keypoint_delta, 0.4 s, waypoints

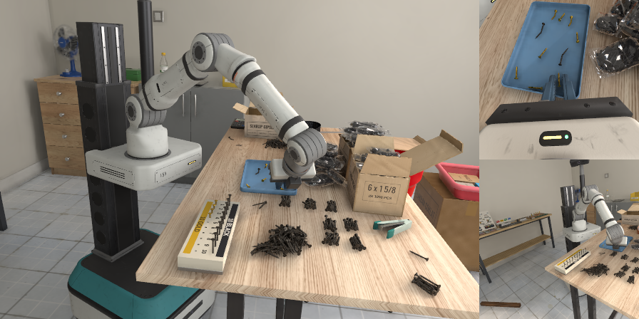R 136 389 918, -11 71 69, 99 0 16, 12. Base. Camera 412, 1 33 94, 100 -4 0

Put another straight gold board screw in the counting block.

R500503500 B500500500
